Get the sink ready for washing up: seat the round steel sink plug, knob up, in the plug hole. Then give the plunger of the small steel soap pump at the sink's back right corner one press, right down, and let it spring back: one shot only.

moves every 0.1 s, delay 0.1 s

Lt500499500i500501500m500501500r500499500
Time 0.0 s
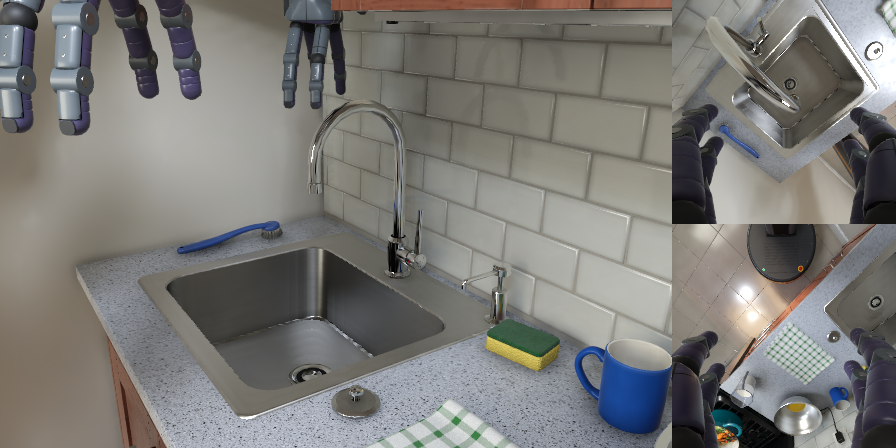C520 R458517378500600500524500597151t522413676i522587676m478587676r478413676e410468282 L494535519500600500477500403151t522588676i522412676m478412676r478588676e389460533

L495500495t500491500i500509500m500509500r500491500
L487499487t500488500i500512500m500512500r500488500
L480500478t500489500i500511500m500511500r500489500
L475502472t500492500i500511500m500511500r500489500
L473506469t500495500i500511500m500511500r500489500
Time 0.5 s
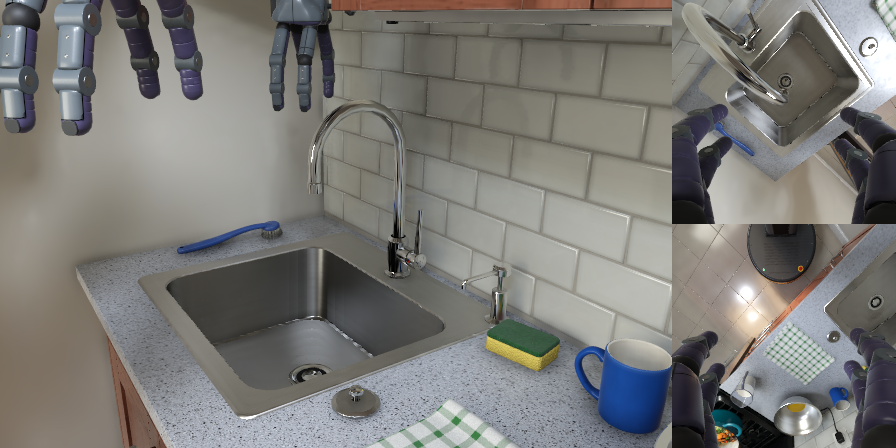C520 R458517378500600500524500597151t522413676i522587676m478587676r478413676e410468282 L486535510500600500477501403128t522574676i522427676m478427676r478573676e383457532

L474511468t500495500i500511500m500511500r500489500
L477517467t500494500i500511500m500511500r500489500
L480522468t500493500i500511500m500511500r500489500
L484527470t500492500i500511500m500511500r500489500
L487532472t500492500i500512500m500512500r500489500
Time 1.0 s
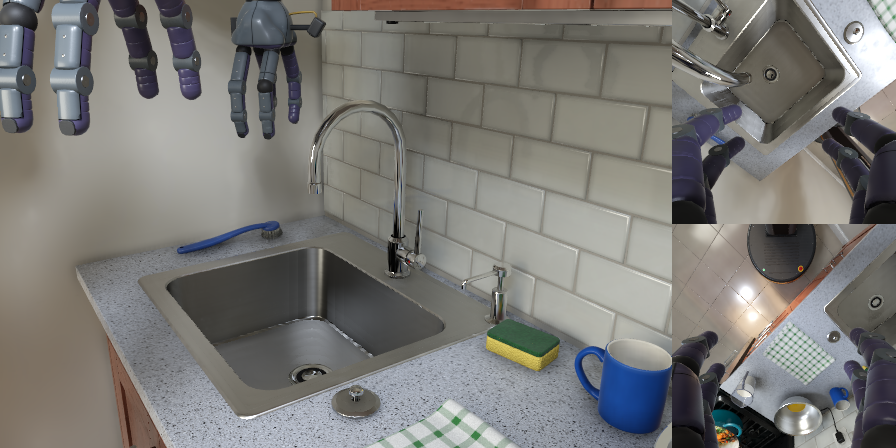C520 R458517378500600500524500597151t522413676i522587676m478587676r478413676e410468282 L474546493500600501477501403101t522564676i522444676m478444676r478556676e378455532

L491535474499500499500t500491500i500512500m500512500r500488500
L494536476499499496500t500491500i500512500m500512500r500488500
L497537479499499495500t500491500i500511500m500511500r500488500
L499538481498499494500t500491500i500505500m500505500r500495500
L501539481498499493500t500489500i500505500m500505500r500495500
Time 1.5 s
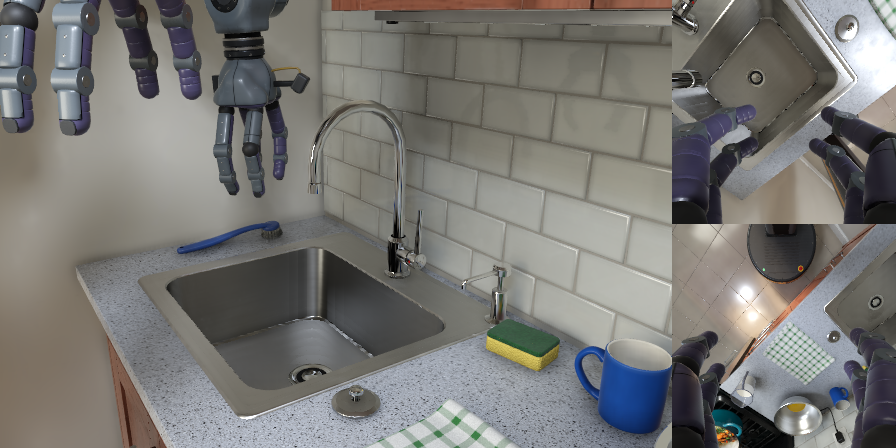C520 R458517378500600500524500597151t522413676i522587676m478587676r478413676e410468282 L471564481505600500478501403073t522551676i522459676m478459676r478541676e383458533

L503538480498499492500t500488500
L505537479498499491500t500496499i500509498m500509498r500491498
L506535478499499491500t500485496i500525493m500525493r500475493
L509533476499498490500t500498500i500499500m500499500r500501500
L513530474498498490500
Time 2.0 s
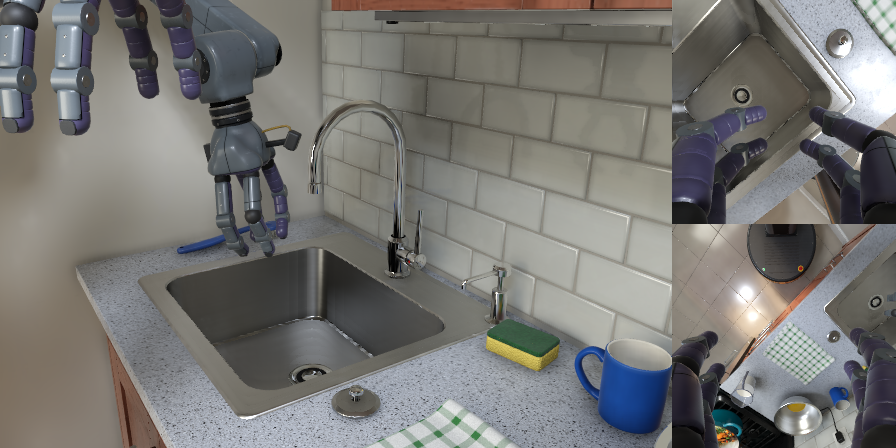C520 R458517378500600500524500597151t522413676i522587676m478587676r478413676e410468282 L475587468523597497481501402037t522533674i522476673m478476673r478524673e396471537

L517526472498499490500
L521521471498499490500
L525516470498498490500
L528510470499498490500
L529508470499498490500
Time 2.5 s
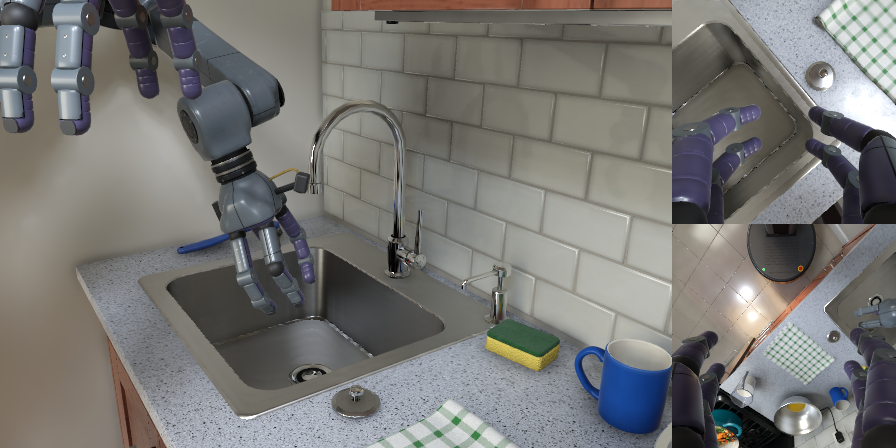C520 R458517378500600500524500597151t522413676i522587676m478587676r478413676e410468282 L486597453538592494483500401056t522538676i522463676m478463676r478537676e404494539

L530508470499498491500
L531510472499499492500
L531512473499499492500
L528514475499499493500
L525515478500499494500
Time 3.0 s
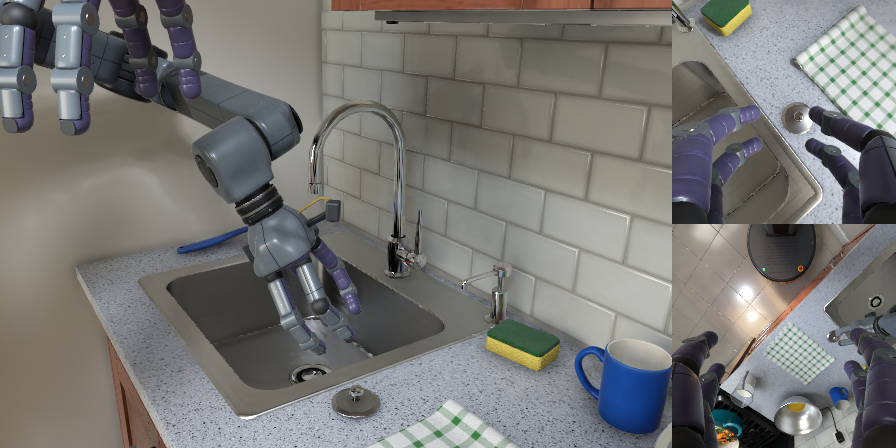C520 R458517378500600500524500597151t522413676i522587676m478587676r478413676e410468282 L504604435552585492486499401056t522538676i522463676m478463676r478537676e413530529

L521515483500499495500
L516512488500499496500
L510508493
L504503498
hold
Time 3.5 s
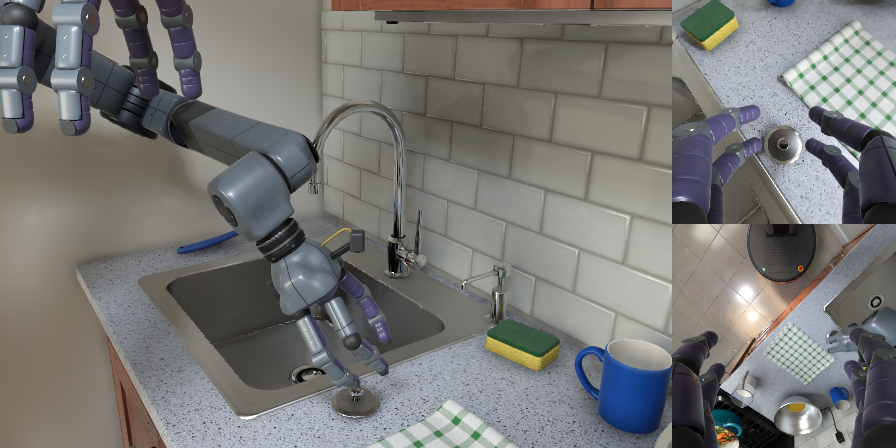C520 R458517378500600500524500597151t522413676i522587676m478587676r478413676e410468282 L512609429557582493488500401056t522538676i522463676m478463676r478537676e416539522

hold
L500501500t500499500i500501500m500501500r500499500
L501509500t500490500i500509500m500509500r500491500
L501517500t500488500i500512500m500512500r500488500
L500519500t500489500i500511500m500511500r500489500
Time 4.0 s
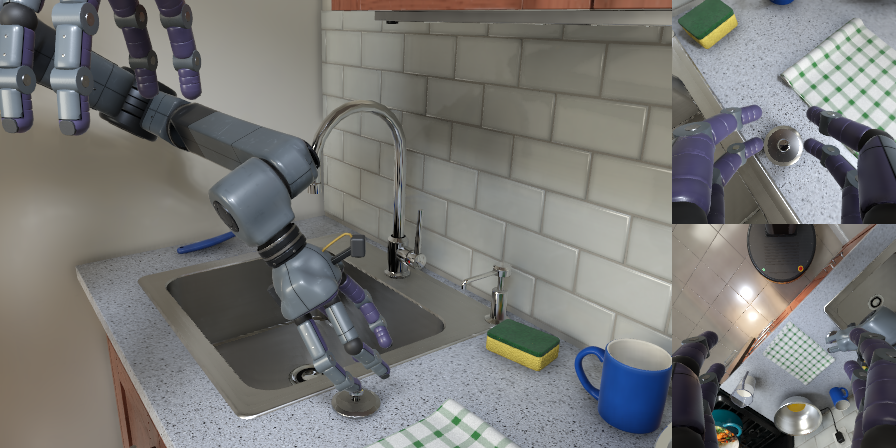C520 R458517378500600500524500597151t522413676i522587676m478587676r478413676e410468282 L512612429557582493487500401046t522532676i522467676m478467676r478533676e416540522

L500517500t500491498i500513497m500513497r500487497
L500513500t500498500i500502500m500502500r500498500
L500509500t500490497i500513496m500513496r500487496
L499504500t500502501i500497502m500497502r500502502
L499501500
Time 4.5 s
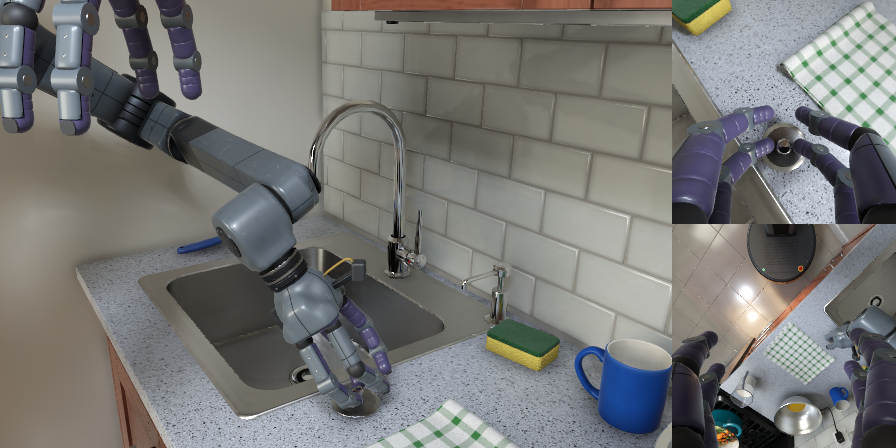C520 R458517378500600500524500597151t522413676i522587676m478587676r478413676e410468282 L512620429557582493487500401017t522519674i522482674m478481674r478519674e415543520

Lr500506502
Lt500497501i500503501m500503501r500497501
Lt500495500i500505500m500505500r500495500
Lt500494500i500506500m500506500
Lt500496499i500506498m500506498r500495498
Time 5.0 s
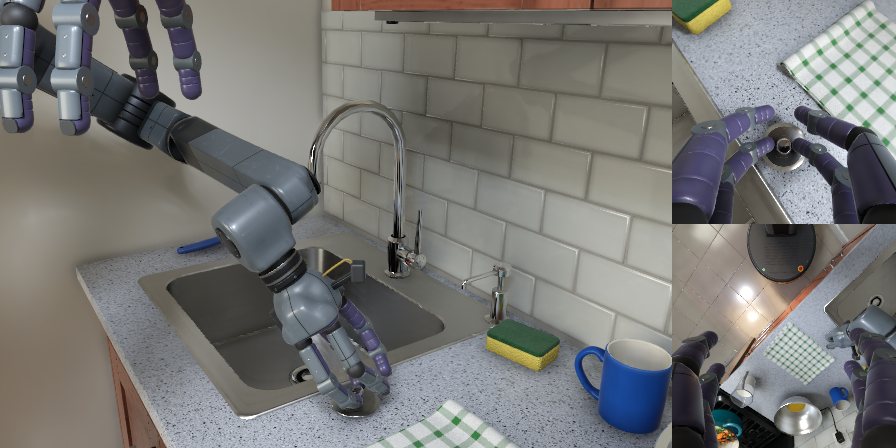C520 R458517378500600500524500597151t522413676i522587676m478587676r478413676e410468282 L512620429557582493487500401020t522520676i522480676m478480676r478520676e415543520

Lt500486495i500520492m500520492r500480492
Lt500477488i500533482m500534482r500465482
Lt500476487i500534480m500539478r500461478
Lt500507504i500489505m500501501r500499501
L500499500t500509504i500488506r500500501
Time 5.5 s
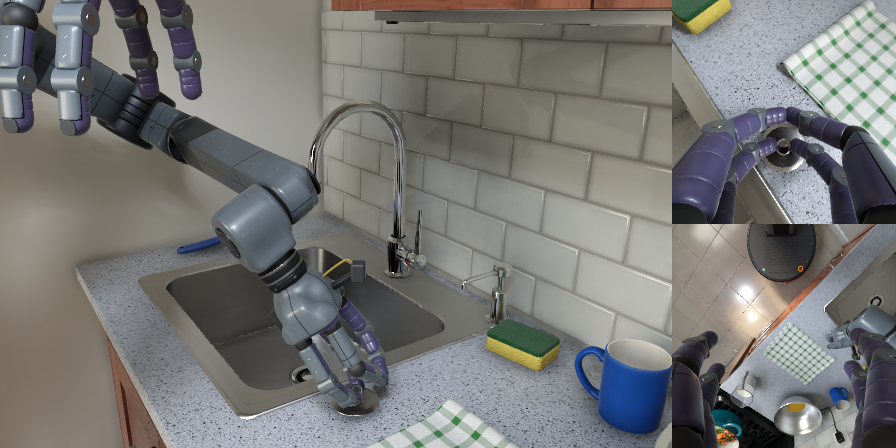C520 R458517378500600500524500597151t522413676i522587676m478587676r478413676e410468282 L512620429557582493487500401000t522509672i522495671m478483675r478516675e415543520

L500493500
L500486500m500503500r500498500
L500478502m500504499
L499473505r500497499
L498473509t500499500m500505498r500496499
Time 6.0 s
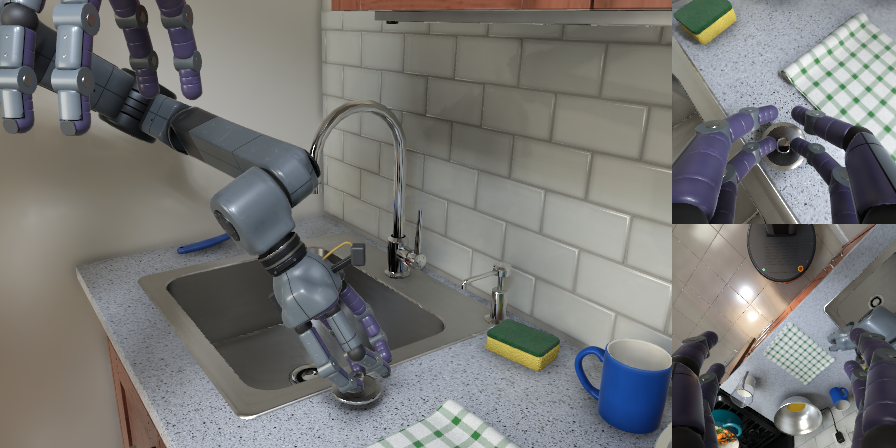C520 R458517378500600500524500597151t522413676i522587676m478587676r478413676e410468282 L512612430557582493487500401014t522517676i522484676m478482677r478518677e415541521

L497478512i500501500r500495499
L498487508m500505498
Lm500505498r500494498
hold
Lm500506498r500493497
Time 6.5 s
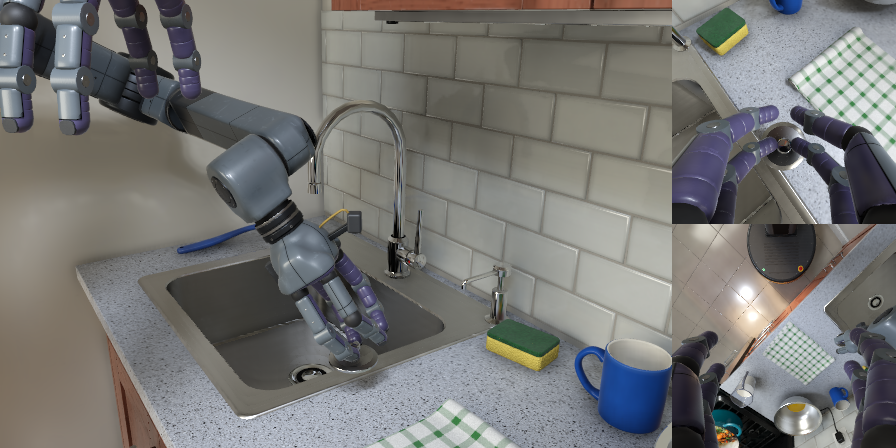C520 R458517378500600500524500597151t522413676i522587676m478587676r478413676e410468282 L511605434557582493487500401012t522516676i522484676m478483677r478518677e415534526

L500500500
hold
Lm500507498r500493497
L498500507500499500500t500496500i500505500m500503499r500497499
L496501520500497500500m500502499r500498499
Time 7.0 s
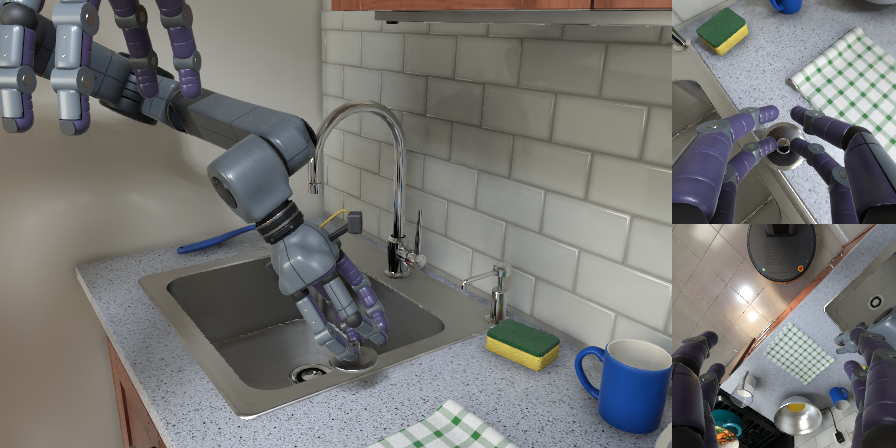C520 R458517378500600500524500597151t522413676i522587676m478587676r478413676e410468282 L511605434557582493488500401012t522516676i522485676m478482677r478518676e415534526

L493502532500495500500t500496500i500505500
L492503539500492500500t500496500i500505500m500502499r500498499
L490505544500490500500t500496500i500505500
L489507547500488500500t500496500r500498499
L490508548500486500500t500500499i500502499m500503499r500497499
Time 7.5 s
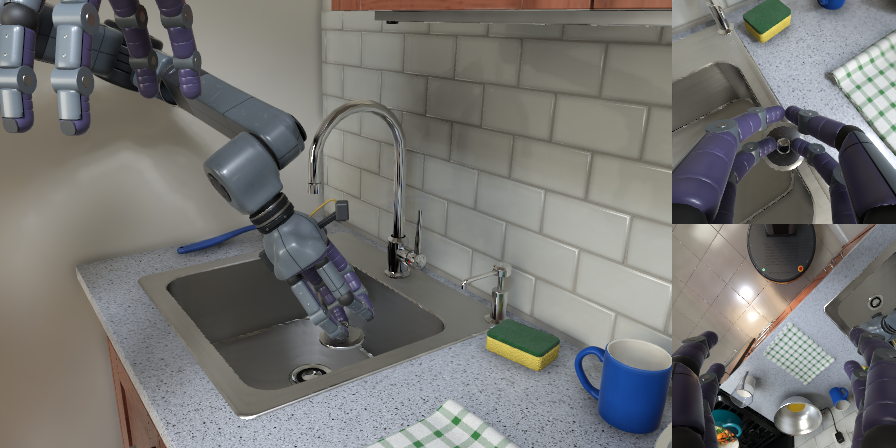C520 R458517378500600500524500597151t522413676i522587676m478587676r478413676e410468282 L507607454557582501502500400000t522509676i522492676m478482677r478518676e409520534

L490510547500485500500t500492496i500513493m500515494r500485494
L489512547500484500500t500488494i500519490m500521491r500479491
L488515546501484500500t500486493i500522488m500524489r500476489
L489518545501484501500t500493497i500512495m500515495r500486495
L488523543500484501500t500501500i500502499m500505499r500495499
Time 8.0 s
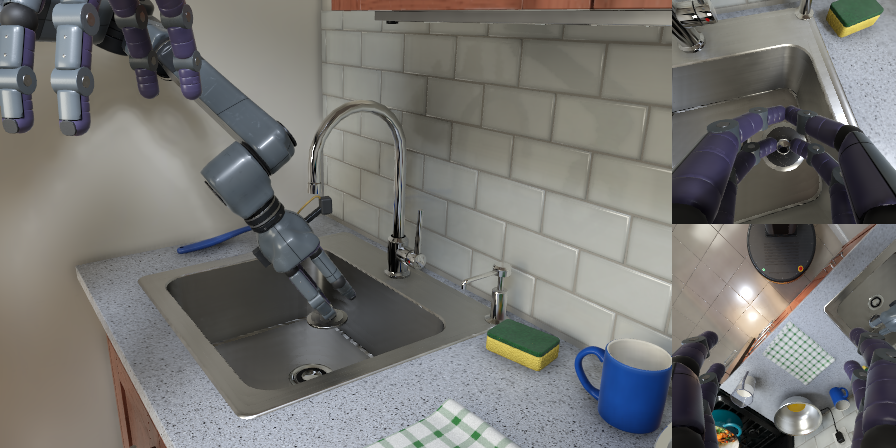C520 R458517378500600500524500597151t522413676i522587676m478587676r478413676e410468282 L500615484554582519534500406000t522508675i522494675m478483676r478517675e405503538

L488527539500484500500i500501499
L489531536501485500500
L489535533501486500500m500506498
L490537531500487500500
L492539529500489500500
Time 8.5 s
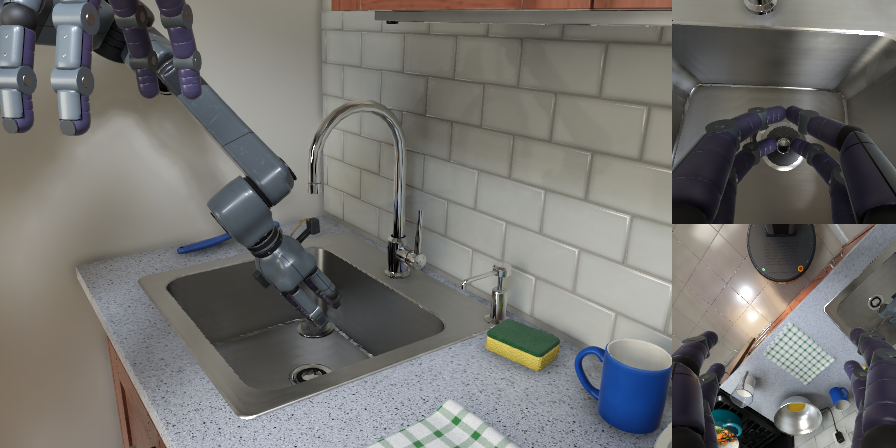C520 R458517378500600500524500597151t522413676i522587676m478587676r478413676e410468282 L494631502548582532557500418000t522510675i522493675m478482676r478518676e405507538

L495541525500490500500
L497541518501493500500i500503499
L499538510t500498499
L500533505500500500500
L500527502
